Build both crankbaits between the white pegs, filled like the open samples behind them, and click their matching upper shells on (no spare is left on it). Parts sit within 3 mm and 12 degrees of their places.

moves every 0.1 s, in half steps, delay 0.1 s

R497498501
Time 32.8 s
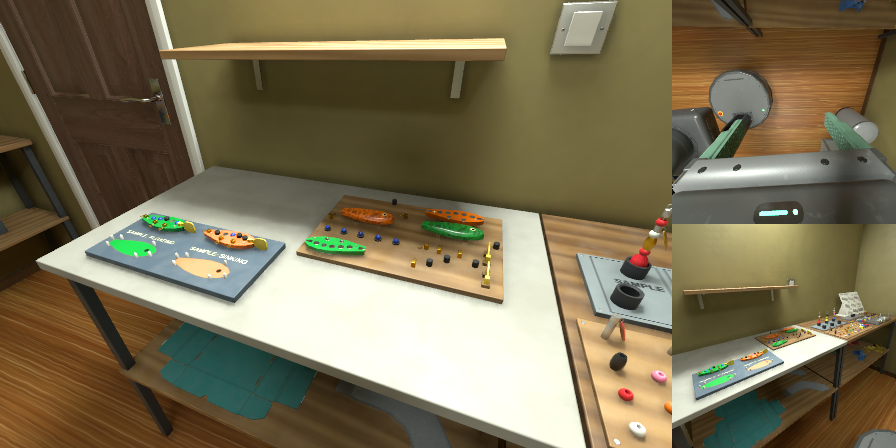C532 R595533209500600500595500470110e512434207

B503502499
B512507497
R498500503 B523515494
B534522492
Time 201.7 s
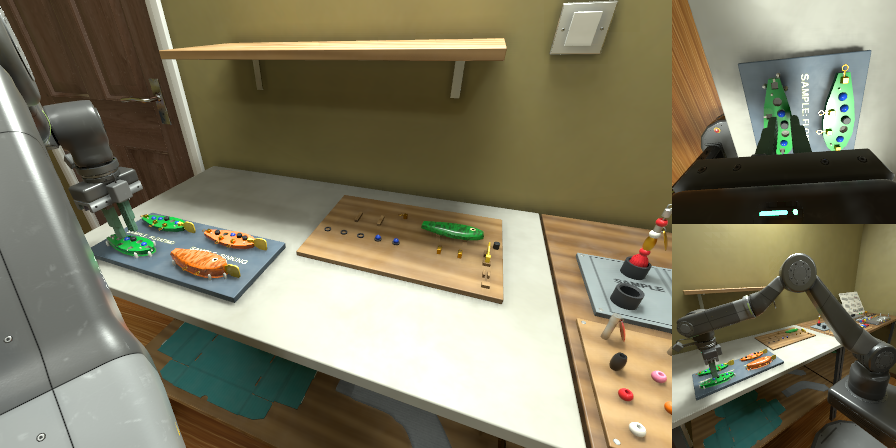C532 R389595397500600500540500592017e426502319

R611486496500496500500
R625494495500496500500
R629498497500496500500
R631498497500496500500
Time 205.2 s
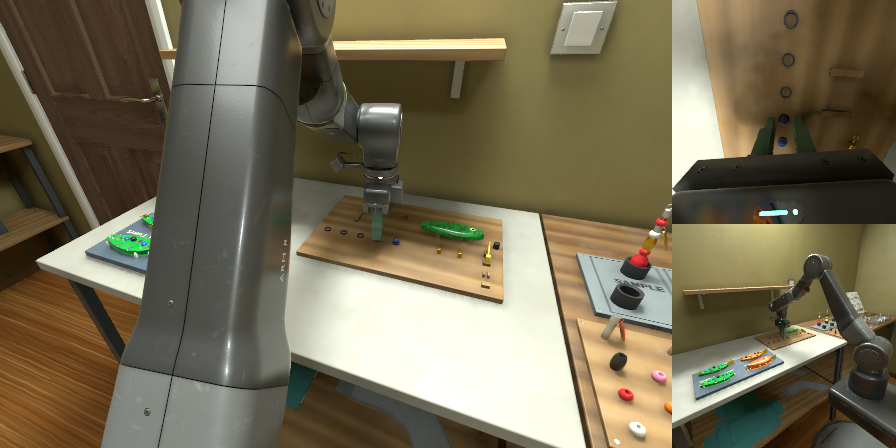C532 R521602395500600500525500597024e487494324

R499508497
hold
hold
R500498500500500500485
hold
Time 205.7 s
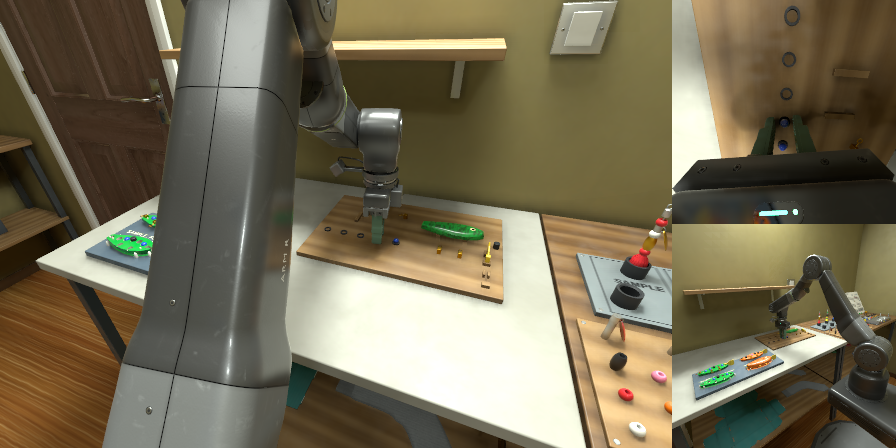C532 R521604395500600500525500597024e487494325

hold
hold
hold
hold
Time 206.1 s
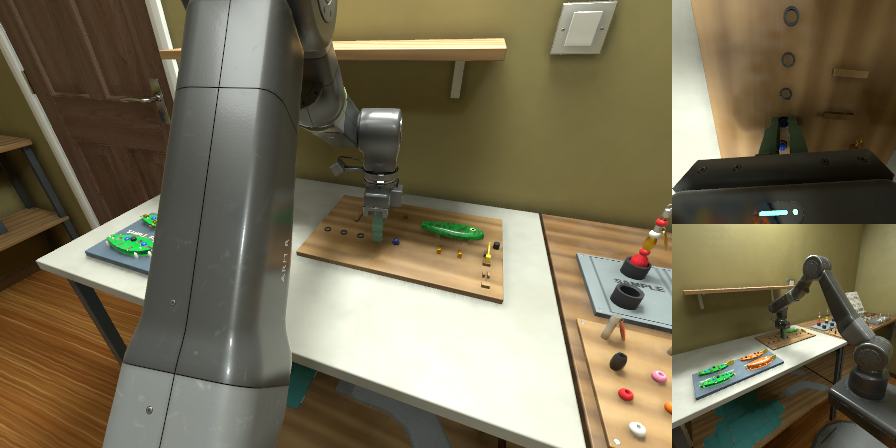C532 R521604395500600500525500597010e488494325

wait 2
R499486497
R497474498
R475468499
R448468501
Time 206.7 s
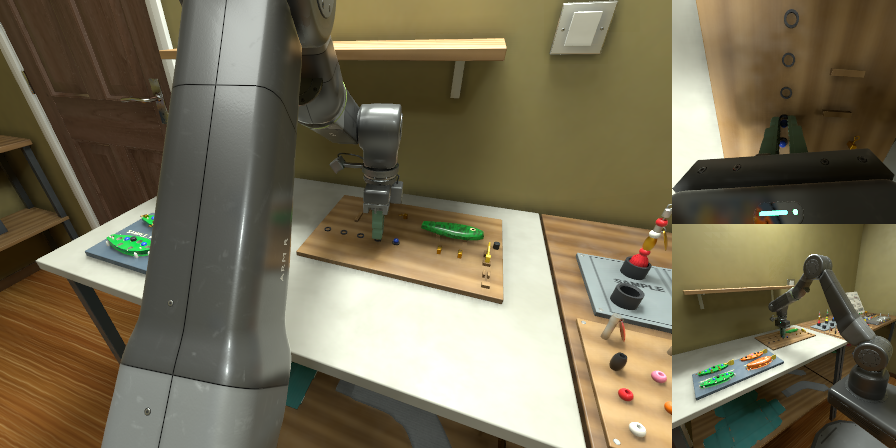C532 R520600395500600500525500597010e486493323

R413474500500498500500
R387482501500496500500
R371490500500496500500
R367494502500494500500
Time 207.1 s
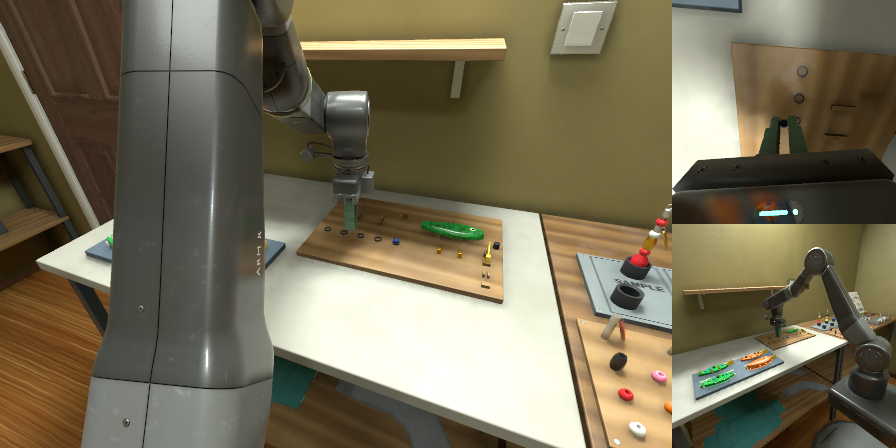C532 R499595396500600500523500597010e475489319

R367494502
R367494502502496501500
R366496500502494501500
R366496500499494502500
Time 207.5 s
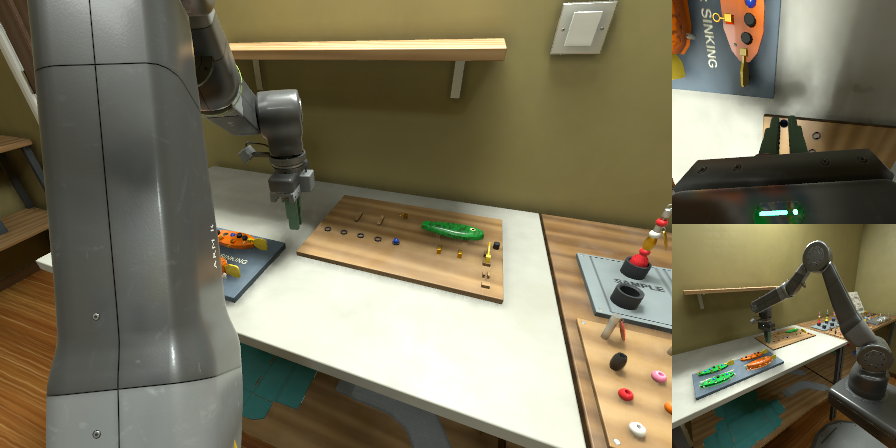C532 R470594396501600501520499598010e462488317

R368494501499494502500
R367494502
R368494501502496501500
R368494501502494501500
